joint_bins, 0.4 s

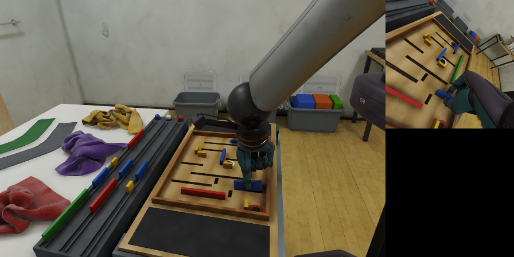R joints -44 60 -43 114 27 39 100, 400 -23 86, 1 18 -98, -40 -90 -17, 0, tips 15 35 124, 16 54 126, 6 44 67, -10 42 60, -21 40 55. Torso joints 771. Base. Camera 561 451 481, -7 -89 -45, -99 11 -6

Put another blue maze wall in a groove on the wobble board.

108 144 120 122 123 137 151 0 128 128 128 128 128 128 128 128 128 128 128 128 128 128 128 128 128 128 128
